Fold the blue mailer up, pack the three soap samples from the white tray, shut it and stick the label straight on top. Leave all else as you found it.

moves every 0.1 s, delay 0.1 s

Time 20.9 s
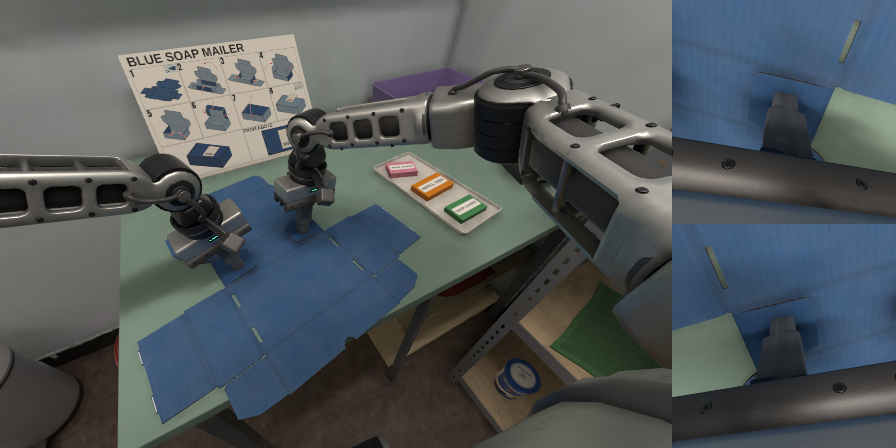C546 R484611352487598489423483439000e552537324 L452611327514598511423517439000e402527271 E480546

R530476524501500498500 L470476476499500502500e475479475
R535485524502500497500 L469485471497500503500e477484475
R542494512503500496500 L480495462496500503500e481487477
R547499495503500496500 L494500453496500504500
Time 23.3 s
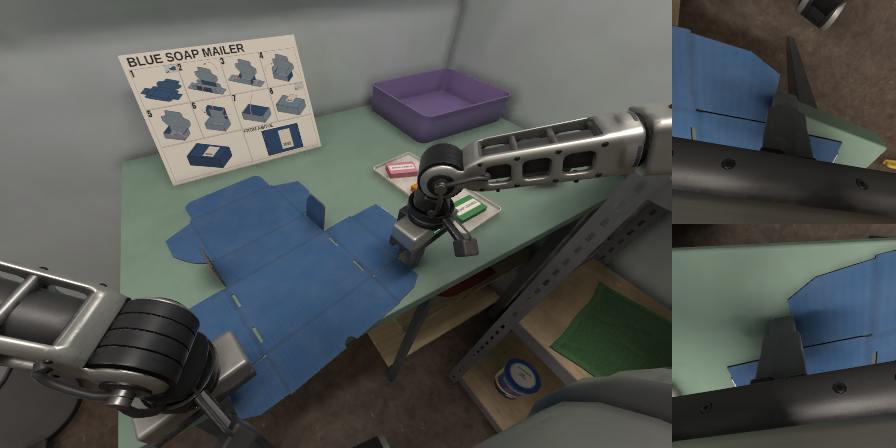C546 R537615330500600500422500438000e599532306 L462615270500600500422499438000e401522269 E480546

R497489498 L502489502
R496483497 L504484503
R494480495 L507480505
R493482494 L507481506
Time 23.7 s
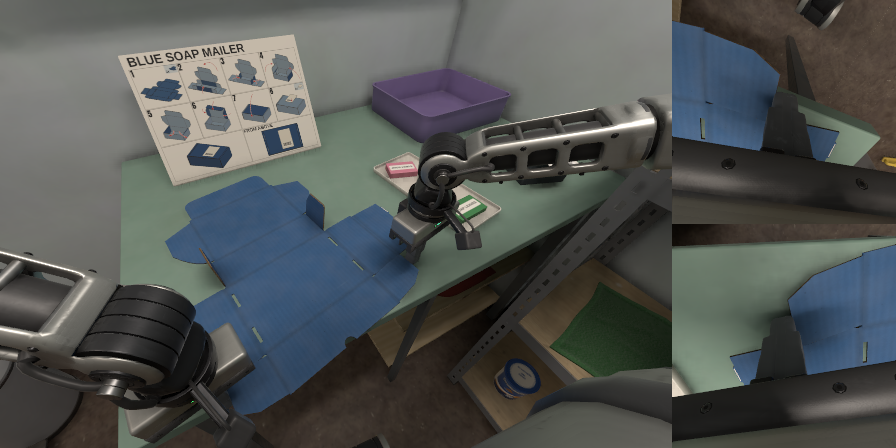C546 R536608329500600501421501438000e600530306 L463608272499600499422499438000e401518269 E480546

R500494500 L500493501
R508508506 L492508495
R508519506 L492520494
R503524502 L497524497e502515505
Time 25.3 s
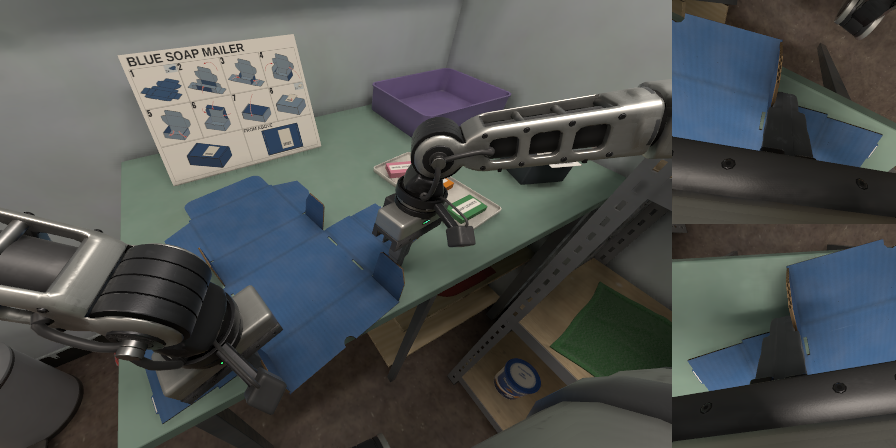C546 R522604318487599490423483439000e598529308 L477604283513599511423517439000e404518271 E480546

R476513481499500501500 L524514519e526509519
R480520484 L520520517
R487522489 L514521511500500499500
R492519494 L508518506
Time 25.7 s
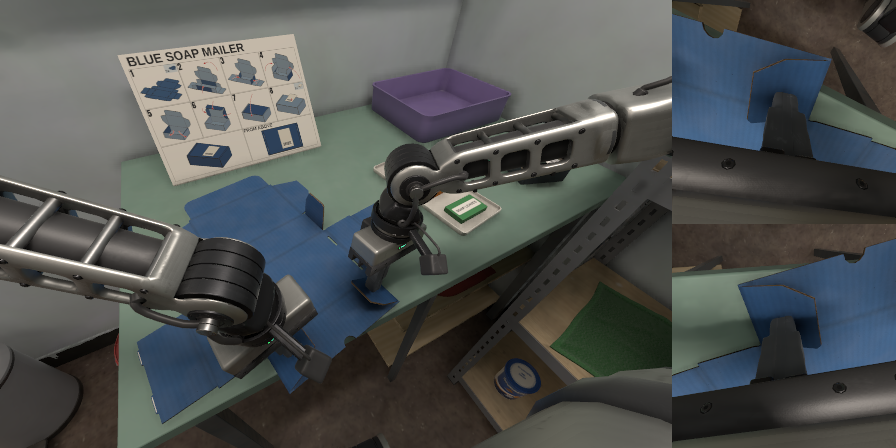C546 R514612312486598489423483439000e590532313 L485612289514598511423517438000e413523278 E480546

R496511497 L503511503
R501501500 L499502499
R511488509 L489488492
R522476518 L478476483
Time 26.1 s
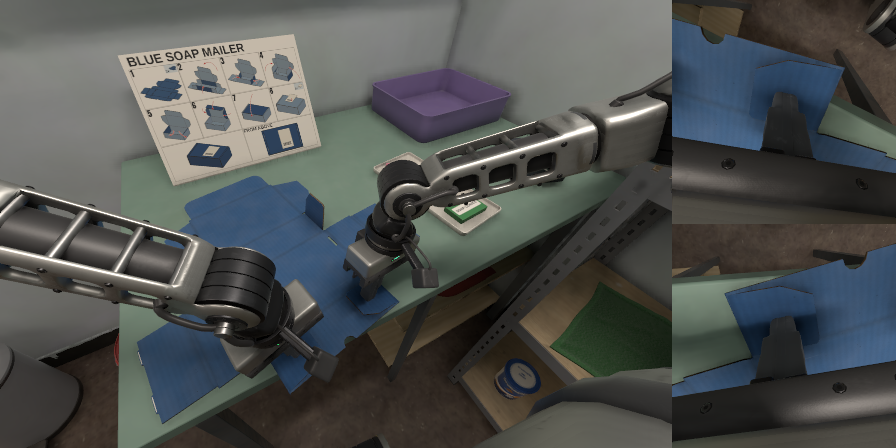C546 R516611313486598489423482439000e591532312 L483611287514598511423518438000e412524277 E480546

R530477524502500498500 L470477476499500502500
R532486529503500497500 L465486474497500503500e473482477
R526496538502500496500 L458496483496500504500
R518502546503500496500 L451502493497500504500
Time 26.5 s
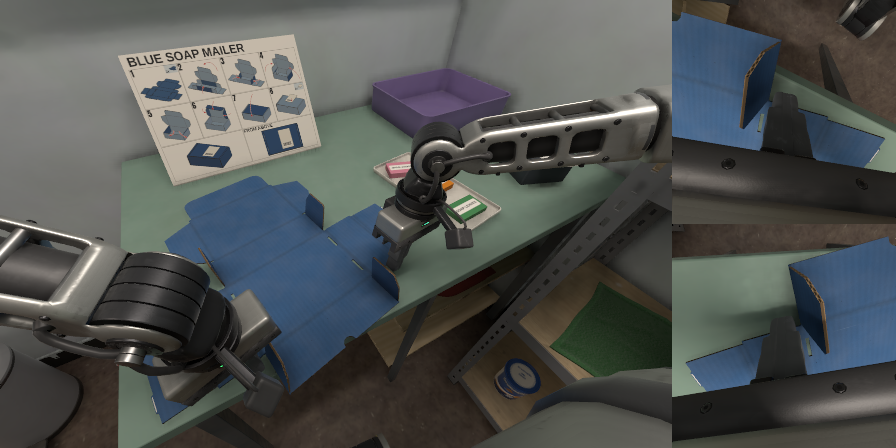C546 R528605326490599492422487439000e599530307 L468605279510599508423513438000e399517267 E480546

R513505549503500496500 L448506497497500504500
R513505550503500495500e485498511 L448506498496500504500
R513505550504500495500e483497512 L448505498496500505500e470510461
R513506549504500496500e482500512 L449506498497500505500e470521458
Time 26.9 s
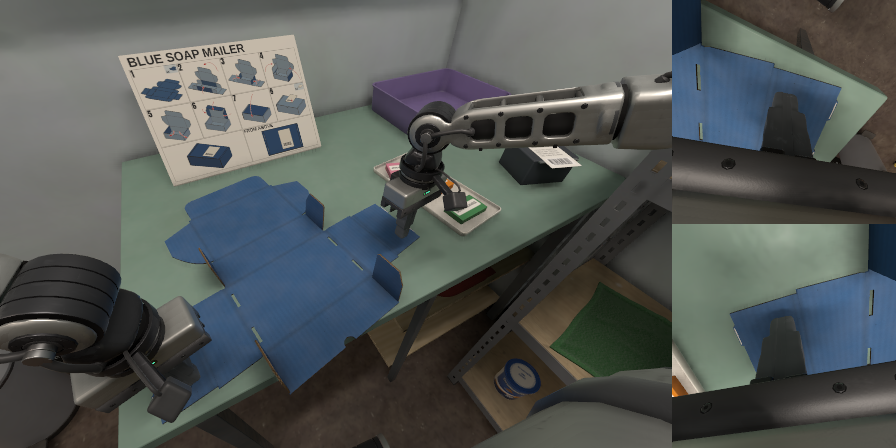C546 R535607350497600497422496438000e593529311 L443607277504600503422505438000e385518250 E480546

R511509544503500497500 L454510497497500504500e476523462
R509513537503500497500 L462513499498500503500e484519471
R505517522 L478517500499500502500e493516487
R502519507 L492518500
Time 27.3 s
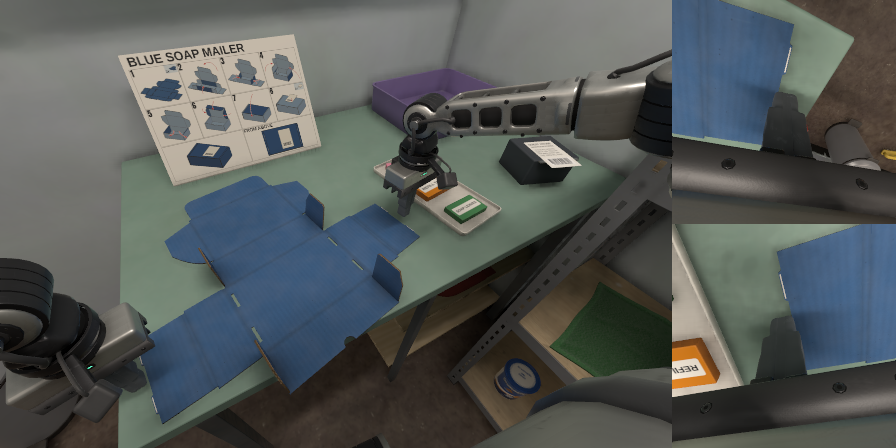C546 R538613363500600499422500438000e586532315 L430614277501600500422501438000e377527238 E480546

R501513501 L500512500
R500504500
hold
L500500499
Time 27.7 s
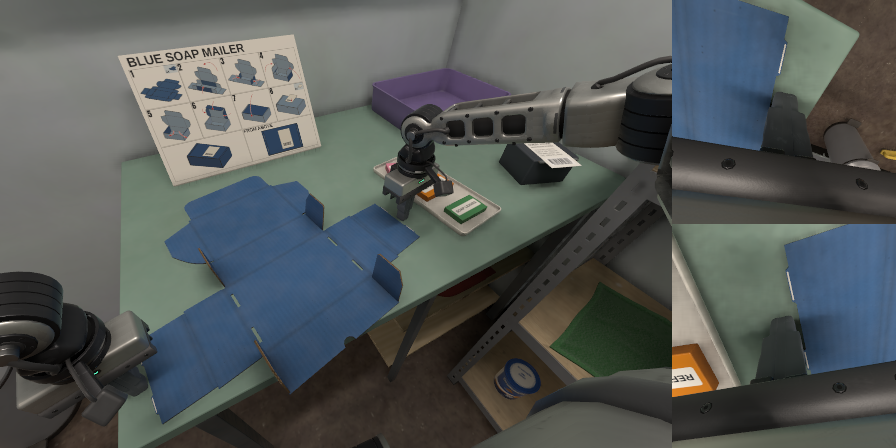C546 R538615363500600500422500438000e585533316 L430616277500600500422500438000e377528239 E480546

L500500500
R497500498 L501500502
R495500497 L502500503
R495500498 L502500503
R497499499 L502499502
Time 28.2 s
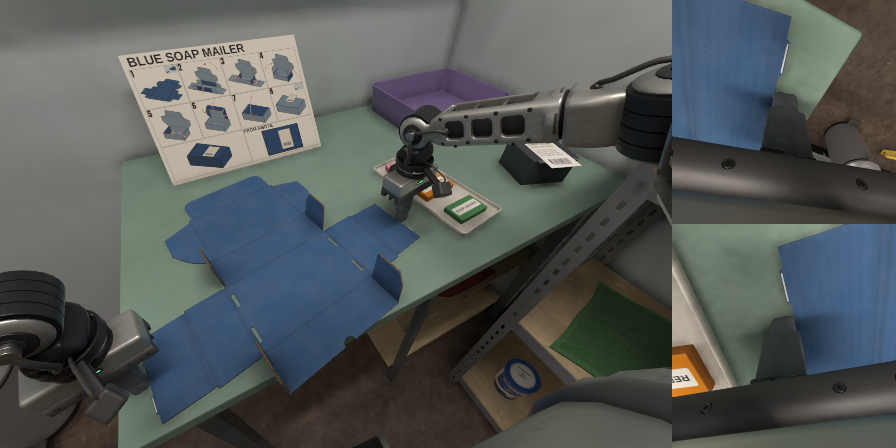C546 R537615362500600500422500438000e585533316 L430616278500600500422500438000e378528240 E480546

R498498498 L502498502
R498495498 L502494502
R497488497 L503487503
R495481496 L504481504
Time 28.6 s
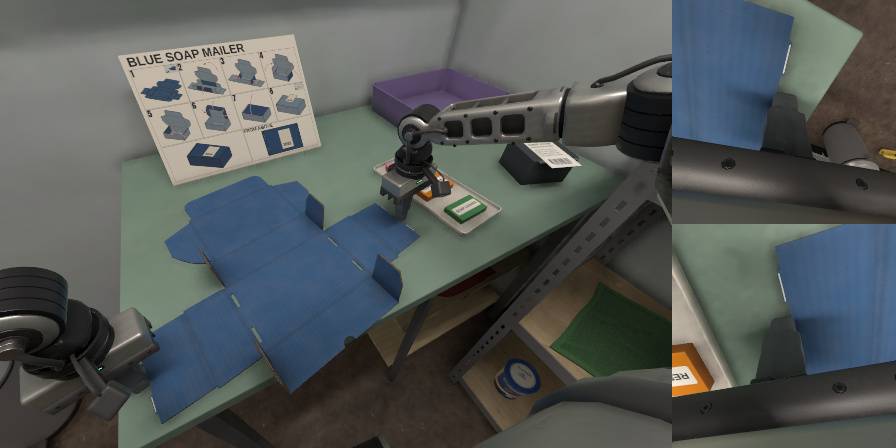C546 R537614362501600500421501438000e586532315 L430614278500600500422500437000e378527240 E480546

R492479494 L507478506
R489479492 L510479508
R487481490 L512481510
R488486491 L511485509
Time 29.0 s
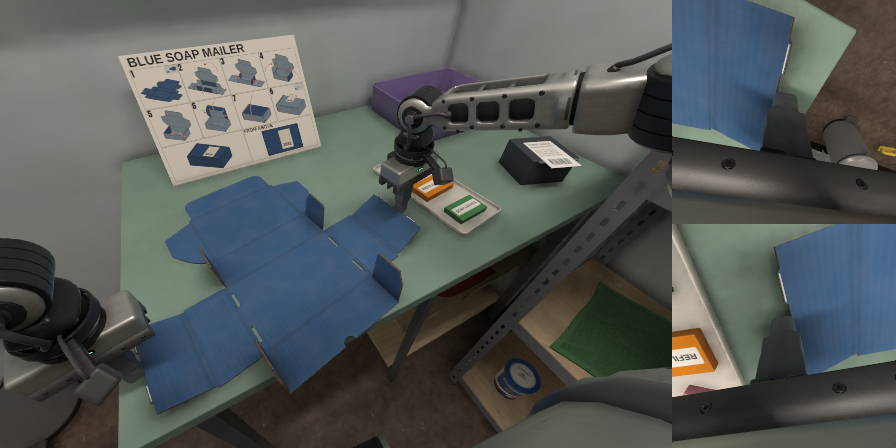C546 R534604360501600501421501438000e586528315 L434604280500600499422499437000e379523242 E480546

R500502500 L499500500
R512519510 L487518490
R514531510 L486531489e495512490
R508533506 L492533494e499514499
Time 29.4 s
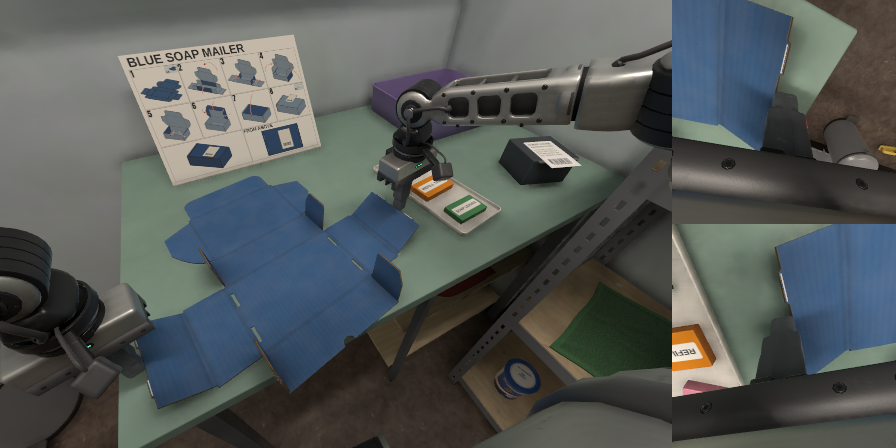C546 R536607362500600500422500438000e586531315 L431608278500600500422500437000e377526239 E480546

R502519501 L499518500e502509505
R496499496 L504499503
R492481494 L508482506
R490474492 L510474507
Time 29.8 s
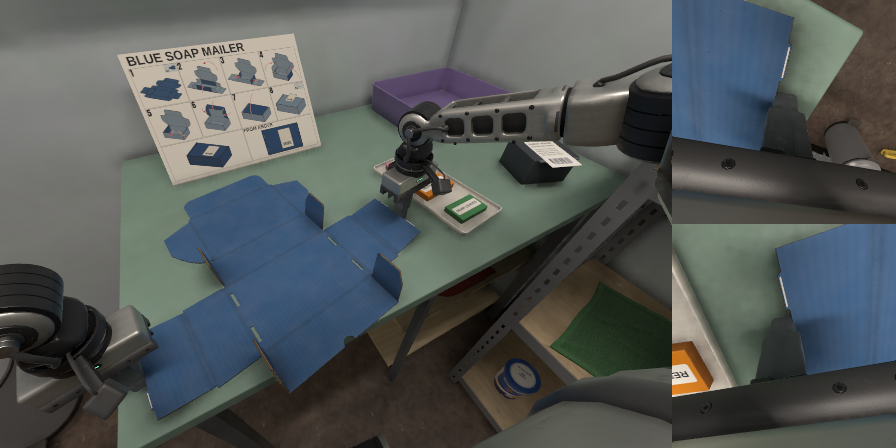C546 R536612361500600500421500438000e586532315 L431613278500600500422500437000e378526240 E480546

R487472490 L512470510
R486472489e500486499 L514471511
R485473488e499485499 L516473513
R483475486 L517475514
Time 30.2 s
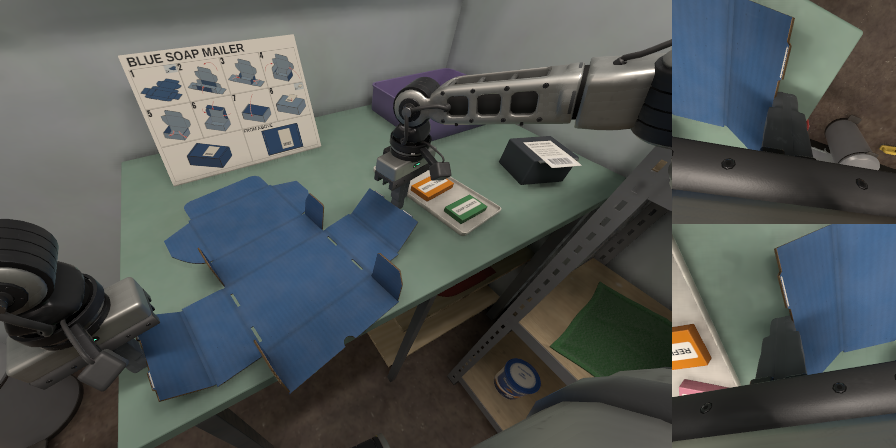C546 R530599357500600500421500438000e586526315 L437599283500600500422500438000e381520244 E480546

R479477483 L520476517
R475479480499500501500 L524478519e516486523
R474484480496500505500 L526484521504500495500e512490516
R475490480493500509500 L526490521507500491500
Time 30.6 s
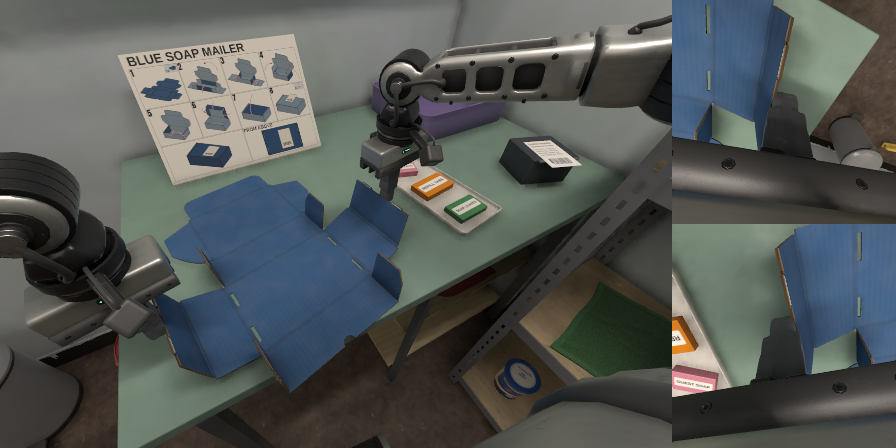C546 R521590349497600498422497438000e584522315 L447590291503600502422503438000e386515252 E480546

R473494478492500509500 L526493521507500491500
R471496477494500508500 L528496523506501492500
R469500476496500505500 L531500525504501495500
R468504475 L532503526
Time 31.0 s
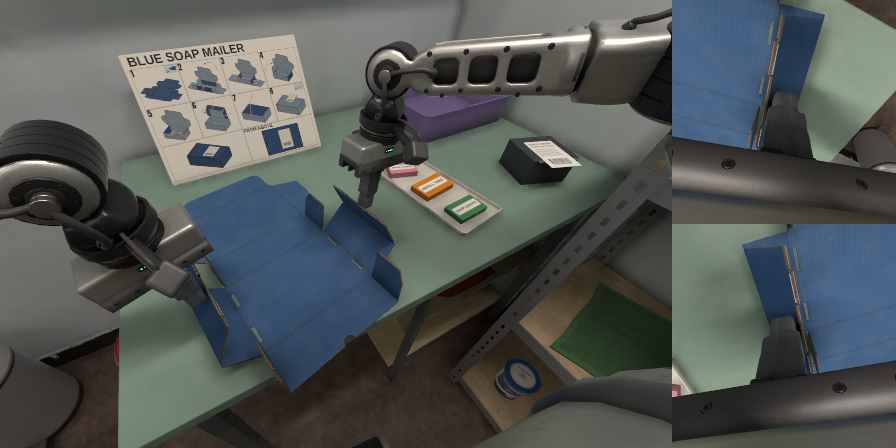C546 R510588341487599490423483439000e581523317 L457588299513599510423517439000e391517259 E480546

R468509475e478497508 L532508526
R471511476 L530512524
R482508485 L519509514
R495502497 L505502503
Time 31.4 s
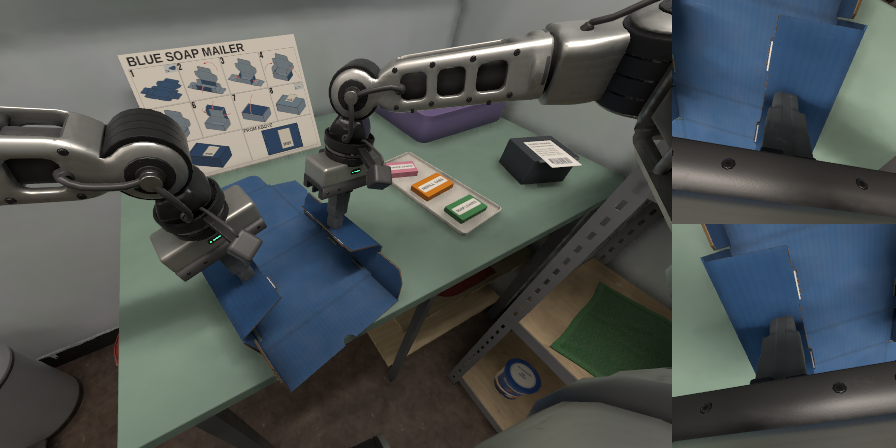C546 R497591330487598489423483439000e573522320 L470591309514599510423517439000e402519270 E480546

R510494509 L489493491e490492490
R521487517 L478487483
R526484521 L474484480
R525482520501500499500 L475483480499500501500
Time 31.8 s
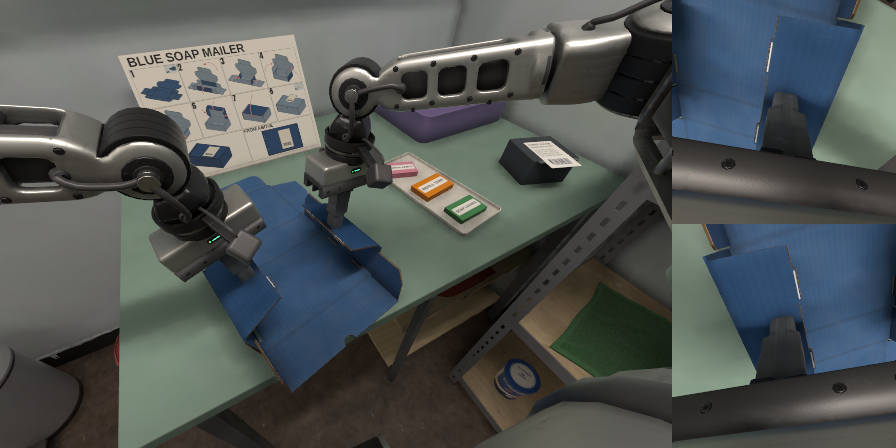C546 R502588335486598489423482439000e579522318 L465588305514598511423518439000e395516263 E480546

R523478518502500498500 L477479482498500502500
R521476513502500497500 L482477485497500503526
R520482490502500497500 L503485497496500505500
R521491467501500496500 L524498509494500507540
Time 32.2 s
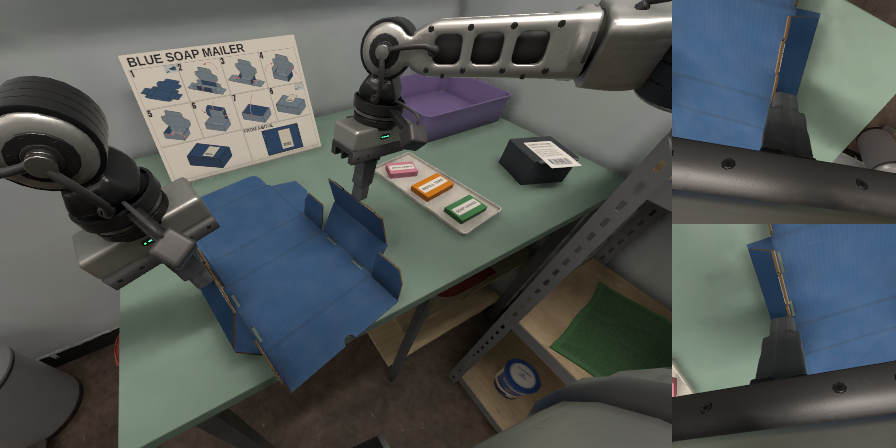C546 R514578339490599491422487439000e585519314 L458579299510599507422512438026e392512258 E480546

R523498457500500496500e524496485 L534506516494500508528e544493540
R522502456500500497500e524498484 L534510517494500508540e546497536
R522510456500500497500 L528516519496500506529e541504530
R523518459 L523523520497500503530
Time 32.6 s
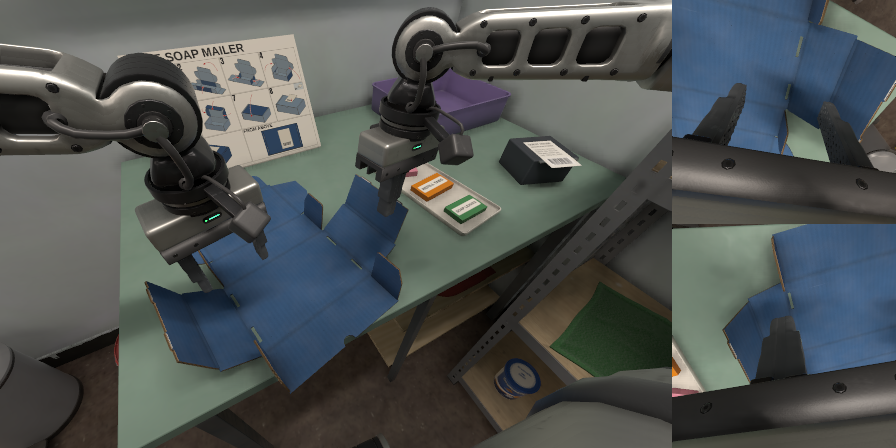C546 R522578323494600493422491438000e596518307 L470582305500600499422499438083e411511273 E480546

R524524463 L517528521499500501500
R522526467 L512530519
R513517479 L507519512
L502507505501500500500
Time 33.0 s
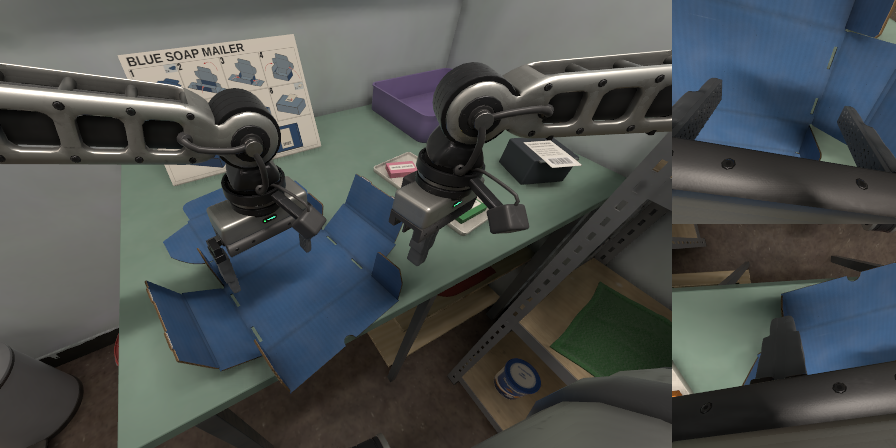C546 R531588307495600492422491439000e605524300 L477594313497600497422496438110e419518280 E480546

hold
hold
R500515501500499500500 L500519500
R500530502 L499537501500499500500
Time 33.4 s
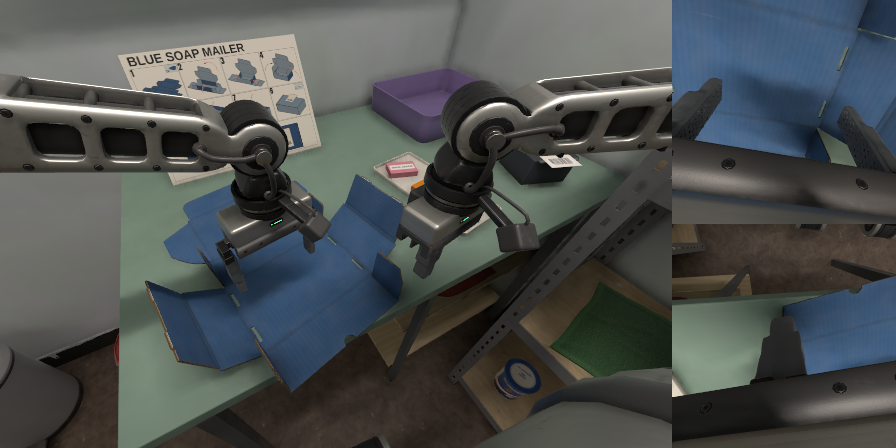C546 R531590307495600492422491438000e605525301 L477597314497600498422497438110e419520280 E480546

R500537502 L499542501
R499534502 L500536501
R499527502e495505506 L500528500
R499520502 L500520500
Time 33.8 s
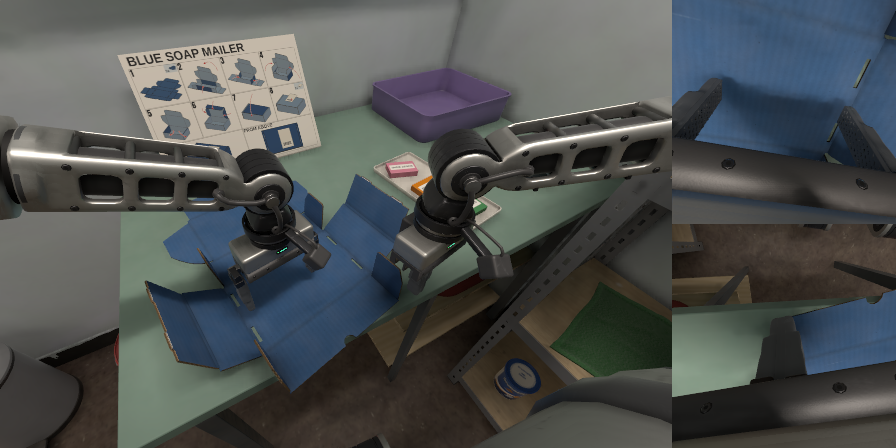C546 R531605308495600492422491438000e602529304 L477613314497600498422496437110e421529282 E480546

R499516502500499500500 L500515500
R499513502 L499515499
R498507504 L499516499
R497499505
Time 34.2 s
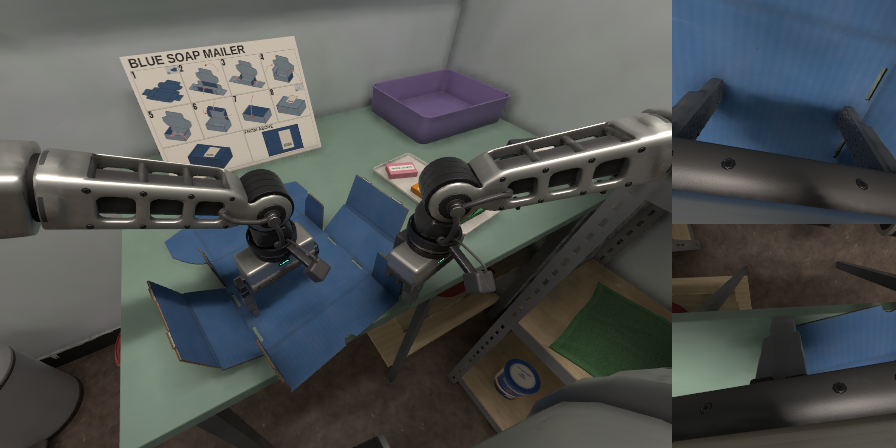C546 R531610309496600492423491437000e600531306 L477615315499600500422500437108e421531282 E480546

R495490507499500500500
R495484508498501499500
R494482509497502498500
R492483510497504498500
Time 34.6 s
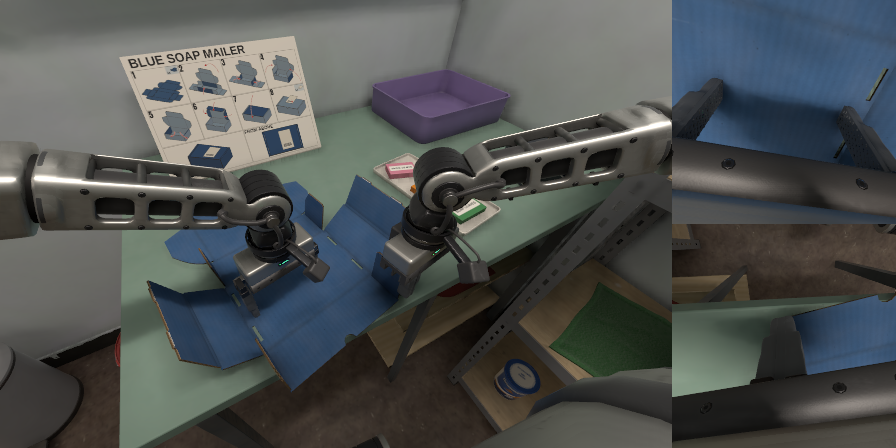C546 R529604311497599489422491439000e598529308 L477615315499600500422500437108e421531282 E480546

R489485512497505499500
R488487515497507499500
R486489517497508498500
R485491517498508498500e484491510
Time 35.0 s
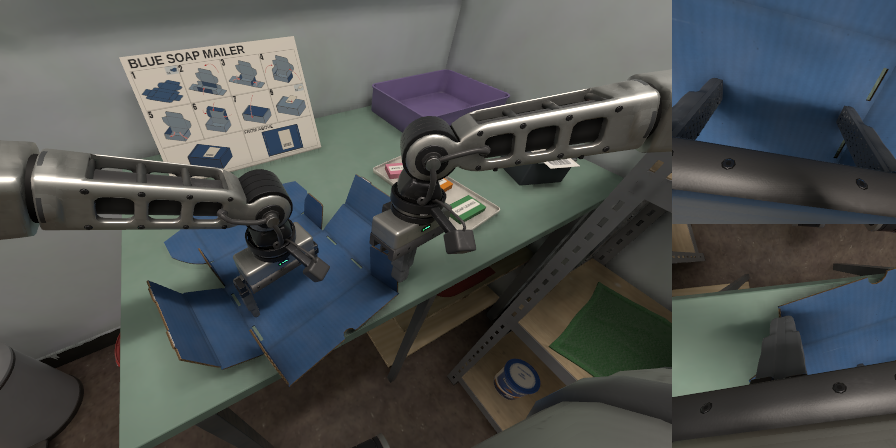C546 R524598316499599484416491447000e593526311 L477615315499600500422500437109e421531283 E480546

R484494518498509498500
R485497519498511498500
R485500518498512497500
R484503517497513497500
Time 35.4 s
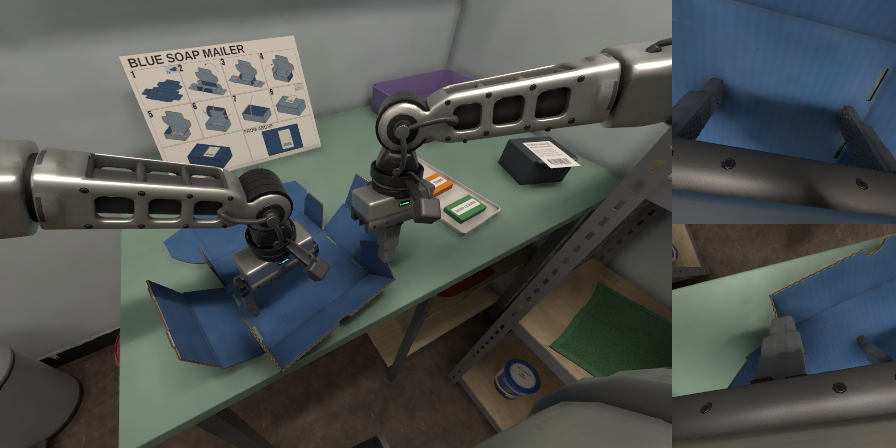C546 R519595321501598481409493458000e586524316 L477615315499600500422500437109e421531283 E480546

R484506517497512497500
R486509517497510497500
R489512515497507498500
R493513511498503499500
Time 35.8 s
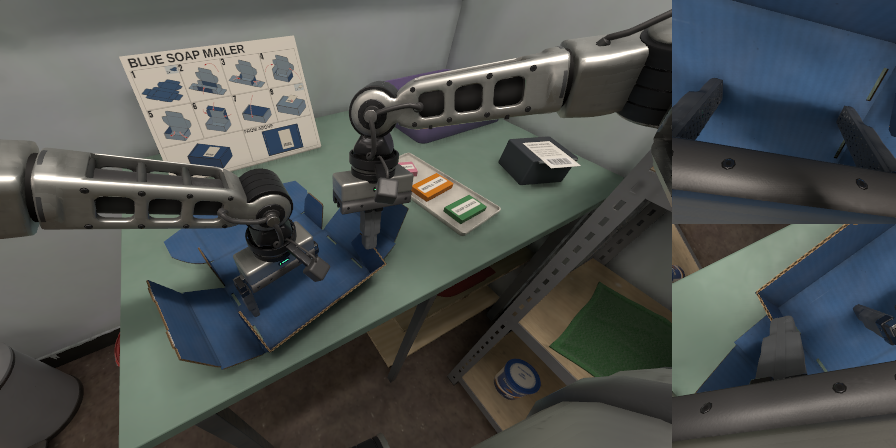C546 R513596328502597477403496474000e577525319 L477615315499600500422500437109e421531283 E480546

R504505496500497501500
R517497482503492503500
R523495477504488504500
R519494482503486505500e526494486
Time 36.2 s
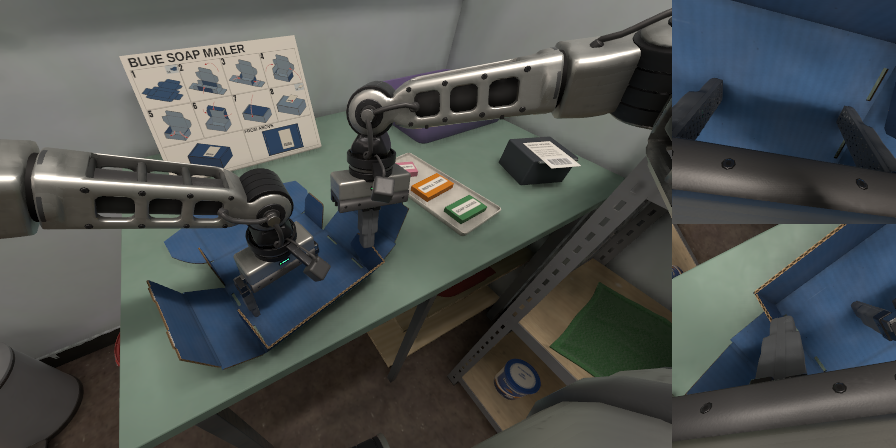C546 R517594323501598480407494465000e584524316 L477615315499600500422500437109e421531282 E480546

R505489499504488504500e511493493
R490485517505491504500e496493501
R474488537506493504500e479494510
R464494550506495504500e467497515
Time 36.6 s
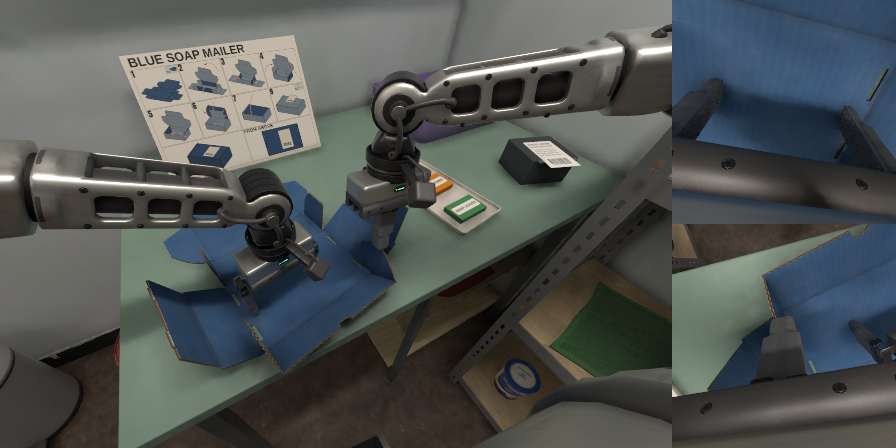C546 R516589326497599487413491452000e584521316 L477615315499600500422500437109e421530282 E480546

R459499554506495504500e457501517
R458501554505494503500e454504515
R458503554504494503500e450507513
R459506552503495502500
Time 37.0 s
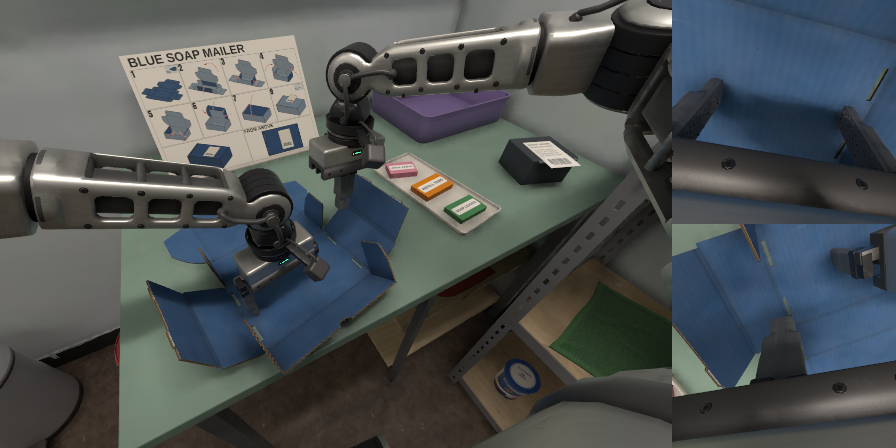C546 R499588348493600494418491444000e564522323 L477615315499600500422500437109e421530282 E480546

R464507546503496502500
R468507540502496501500
R474505535502497501500
R484504521
